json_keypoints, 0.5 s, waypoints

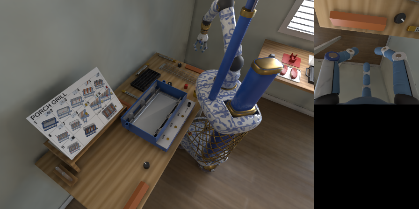R 506 9 172, -3 0 -100, 92 38 -3, 45, tips 0 -31 146, 27 15 146, -27 15 147. Base. Camera -705 684 1020, 61 -16 -77, -21 -98 3
{"arm": {"points": [509.9, 9.3, 291.5, 476.1, -3.5, 172.5, 536.5, 21.6, 170.6], "thumb": [0.0, -30.8, 146.4], "index": [26.5, 15.4, 146.5], "middle": [-26.6, 15.4, 146.5]}, "base": [0.0, 0.0, 0.000]}

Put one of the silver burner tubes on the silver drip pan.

{"arm": {"points": [513.9, 132.9, 263.9, 507.7, 103.9, 143.1, 523.5, 167.5, 144.8], "thumb": [0.0, -30.8, 146.3], "index": [26.9, 15.8, 146.7], "middle": [-26.4, 15.5, 147.0]}, "base": [0.2, -0.1, -0.001]}
